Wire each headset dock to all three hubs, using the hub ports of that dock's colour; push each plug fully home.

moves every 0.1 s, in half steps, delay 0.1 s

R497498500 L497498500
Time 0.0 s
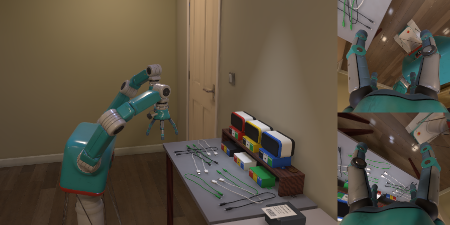C515 R490631634500600499493501600126t500427623i572500623m500572623r428500623e436603593 L477617709499600500506500400126t500573623i573500623m500427623r427500623e434599756

R497494500 L497494500
R497488500e503496497 L497488500e498492499
R496478499e504490495 L496480499e494482498
R496472499e503482497 L496472499e493474497
R497466500e501476498 L496466499e494468495
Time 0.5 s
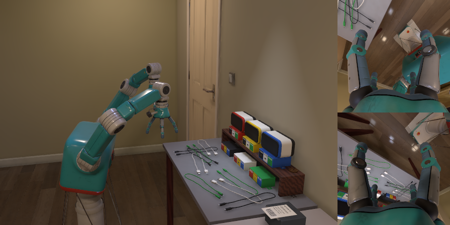C515 R489627634500600499493501600126t500427623i572500623m500572623r428500623e437601593 L476613709500600500506500400126t500573623i573500623m500427623r427500623e433595755

R497460500e501468498 L497458500501500498500e491462495
R497452500e500462500 L497452500e489458491
R497444500500500497500e499460504 L496446499e489456486
R497444500e501460506 L498444499e483456476
R498448499500500500500e501460506 L500448500e484456479
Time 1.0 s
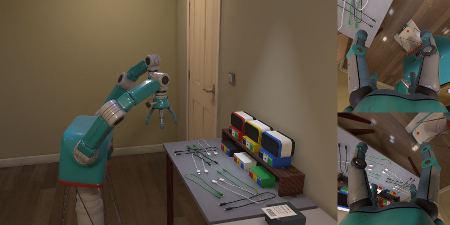C515 R489614634501600499493501600126t500427623i572500623m500572623r428500623e437591594 L476600709500600500506500400126t500573623i573500623m500427623r427500623e430584751

R498452499e499458504 L497450500e485456483
R499454502e499458504 L497454500e489458488
R499456502e497460503 L498454499e492458491
R498454499e499460502 L500456500e494458492
R498454499e499460502 L500454500e492458491
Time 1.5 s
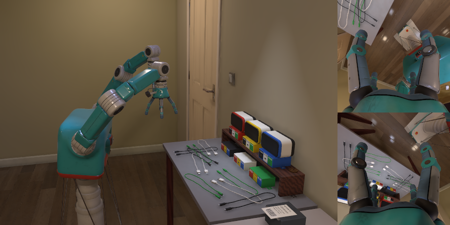C515 R489602634500600499493501600126t500427623i572500623m500572623r428500623e437579595 L476588709500600500506500400126t500573623i573500623m500427623r427500623e427572747

R497454500e497458503 L497452500e492458491
R499452502e499458504 L497452500e490458490
R499452502e499460504 L500452500e492458488
R500452500e500458503 L500452500e493458489
R498452499e499458502 L498452499e494458492
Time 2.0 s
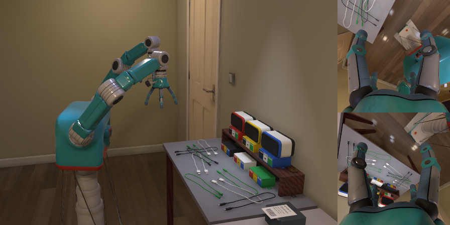C515 R489589634500600499493501600126t500427623i572500623m500572623r428500623e436567596 L476576709500600500506500400126t500573623i573500623m500427623r427500623e425560744

R498452499e499458502 L498450499e495458493
R497452500e500458503 L500450500e495458493
R499454502e500458503 L500452500e495458493
R500454500e500458503 L498454499e495458493
R498454499e502460501 L498452499e495458493
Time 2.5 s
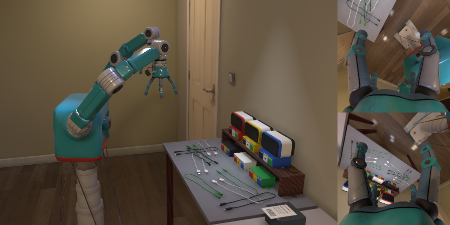C515 R490577634500600499493501600126t500427623i572500623m500572623r428500623e437556597 L476564709500600500506500400126t500573623i573500623m500427623r427500623e423548742

R498454499e502460501 L500450500e494458492
R498452499e500458503 L500450500e493458489
R497452500e500458503 L498452499e493458489
R499454502e502460501 L498452499e494458492
R499454502e502460501 L498452499e497458495
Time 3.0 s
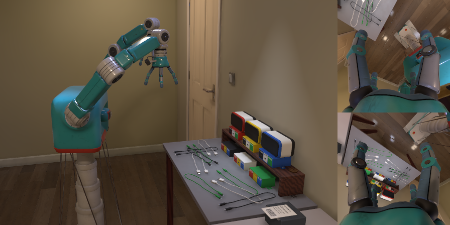C515 R490565634500600499493501600126t500427623i572500623m500572623r428500623e437544597 L476551709501600500506500400126t500573623i573500623m500427623r427500623e422536739

R498454499e502460501 L500452500e497456497
R498452499e503460503 L500450500e498456499
R498456499e504462501 L500454500e500458500
R499462502e503462497 L498460499e500458500
R499470502e504468495 L498468499e495458503
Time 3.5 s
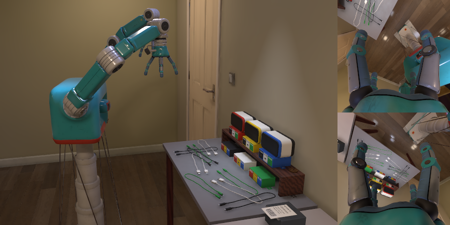C515 R490554634500600499493501600126t500427623i572500623m500572623r428500623e438533596 L476540709500600500506500400126t500573623i573500623m500427623r427500623e422524738

R498476499e504480498 L497474500500500500500e493468502
R498484499e503492500 L497482500e496484502
L497490500e499496502
hold
L497496500
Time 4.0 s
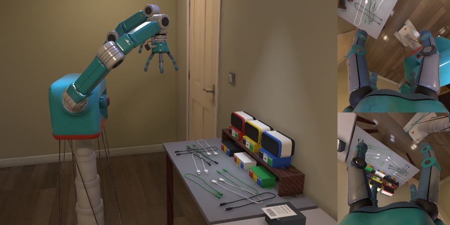C515 R490551634500600499493501600126t500427623i572500623m500572623r428500623e438530596 L476537709500600500506500400126t500573623i573500623m500427623r427500623e421520739

hold
hold
B500500496
R497496500 B500500486
B500500469
R493496497 L494496498 B500499454
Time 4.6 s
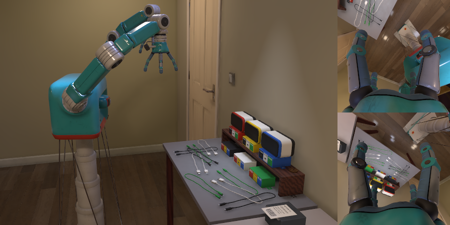C515 R488551630500600499497501600126t500427623i572500623m500572623r428500623e434530594 L477537706500600500502500400126t500573623i573500623m500427623r427500623e423520737

R494496495 B500498444
L500498497 B500496437
B500494431
B501493430
B501490436
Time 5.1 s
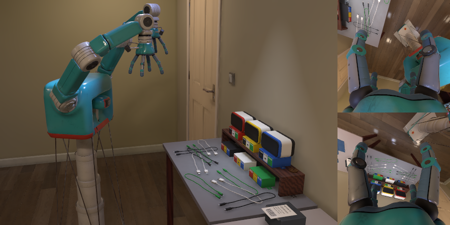C515 R469551607500600499521501598126t500427623i572500623m500572623r428500623e409530584 L477537683500600500478500402126t500573623i573500623m500427623r427500623e432520727

B500488445
B500486454
B502484464
B503482480
R504498498502500501500 B505481498
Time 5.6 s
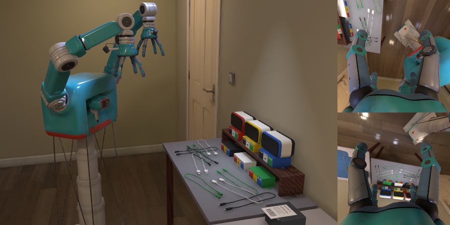C515 R455551595500600499536501593126t500427623i572500623m500572623r428500623e392530582 L474537669500600500464500407126t500573623i573500623m500427623r427500623e437520719

B511481502
B521481508
B530481518
L510500498 B538482521
B547483521
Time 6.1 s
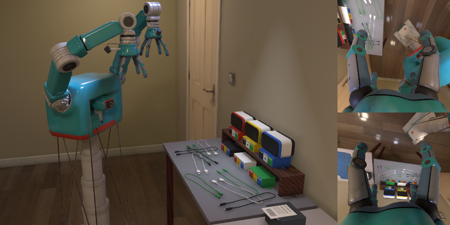C515 R463550588500600500539500592126t500427623i572500623m500572623r428500623e400530577 L484536662500600500461500408126t500573623i573500623m500427623r427500623e449520713

B554483521
R500498500 B560484521
B565486522
B568487522
B570488521
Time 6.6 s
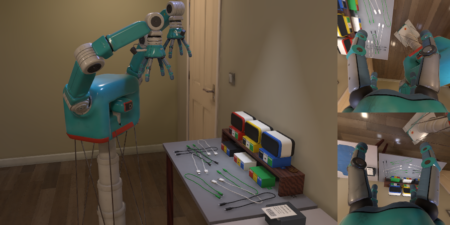C515 R493551576499600500539501592126t500427623i572500623m500572623r428500623e430530565 L514537649500600500461500408126t500573623i573500623m500427623r427500623e478520700

B571489521
B571490522
B569491522
B564492522
B559493523
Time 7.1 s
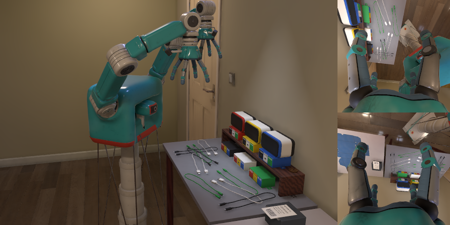C515 R526551561499600500539501592126t500427623i572500623m500572623r428500623e462530551 L548537635500600500460500408126t500573623i573500623m500427623r427500623e511520686

B554494523
B547494523
B538495523
B529495523
B519495523
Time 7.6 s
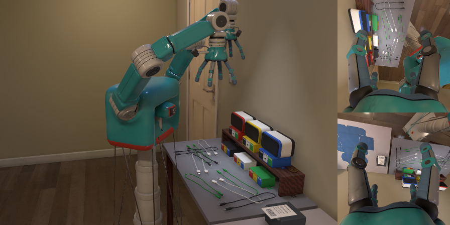C515 R546551552499600500539501592126t500427623i572500623m500572623r428500623e482530542 L568537626500600500460500408126t500573623i573500623m500427623r427500623e531520678

B510496523
B504496521
B502497523
R497498500 B502498532
R502498501 B501499544
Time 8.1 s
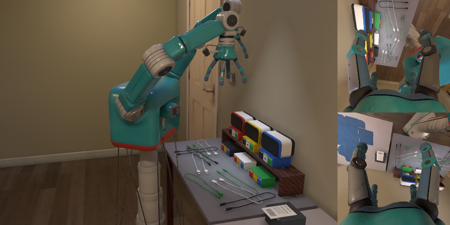C515 R555550558500600500531500595126t500427623i572500623m500572623r428500623e494530542 L570536633500600500469500405126t500573623i573500623m500427623r427500623e531520681

L503500503 B501500555
R502498504 L502498504 B501501563
B501503569
B501505572
B502507574
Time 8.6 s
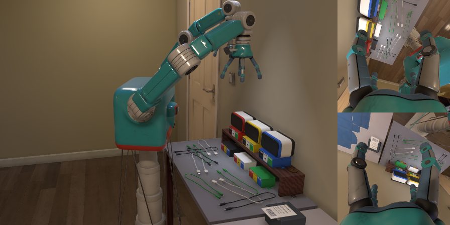C515 R576550579500600500508500600126t500427623i572500623m500572623r428500623e520530549 L573536655500600500492500400126t500573623i573500623m500427623r427500623e523520693

R502498501 L500498503 B502510573
B501512569
B501514560
B500517549
R500498500 L501498498 B499519536
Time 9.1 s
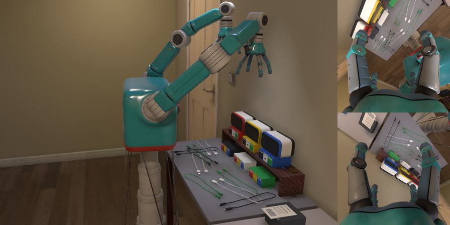C515 R594551605500600499483501599126t500427623i572500623m500572623r428500623e546530562 L572536679500600500516500401126t500573623i573500623m500427623r427500623e514519702

B499520527
L495496496 B498521517
R496496499
R494496495
hold
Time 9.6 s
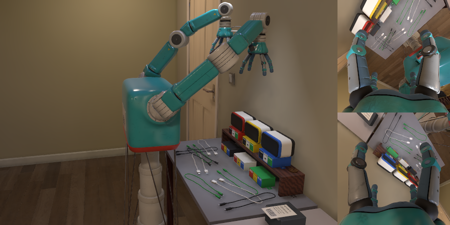C515 R596550610500600499478501598126t500427623i572500623m500572623r428500623e551530565 L571537683500600500521500402126t500573623i573500623m500427623r427500623e512520704

hold
hold
hold
hold
hold
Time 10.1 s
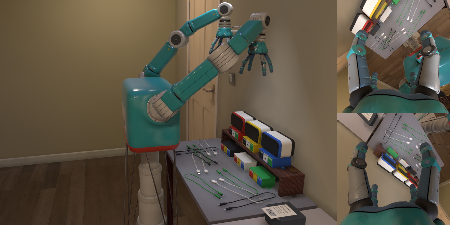C515 R596551611500600499478501598126t500427623i572500623m500572623r428500623e551530565 L571537683500600500522500402126t500573623i573500623m500427623r427500623e511520704

hold
hold
R491520498t500507500i493500500m500493500r507500500e493500484 L494518511t500492500i492500500m500508500r508500500 B500500500
R481542498t500512500i488500500m500488500r512500500e487502466 L485540521t500488500i488500500m500512500r512500500e451456548
R468560498t500511500i489500500m500489500r511500500e488510454 L473556533t500489500i489500500m500511500r511500500e448456576
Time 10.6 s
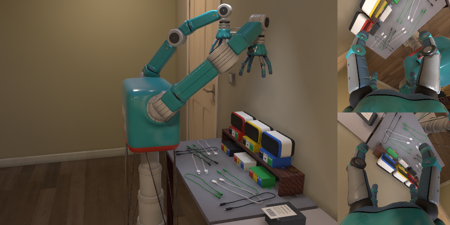C515 R595555610500600499478501597118t500434624i566500624m500566624r434500624e550530562 L569541686500600500522500402118t500566624i566500624m500434624r434500624e506515708

R464574497t500509499i490500499m500490499r510500499e490520448 L468570539500500500500t500491499i489500499m500511499r511500499e456468588
R463586495t500506500i490500500m500490500r510500500e492524450 L467582543t500494500i489500500m500511500r511500500e469482596
R464590494t500505500i489500500m500489500r511500500 L467586543t500495500i489500500m500511500r511500500e479496599
R463592495t500505500i488500500m500488500r512500500 L467588543t500495500i488500500m500512500r512500500e490510598
R461592497t500506500i489500500m500489500r511500500 L466586545t500494500i488500500m500512500r512500500e499520597
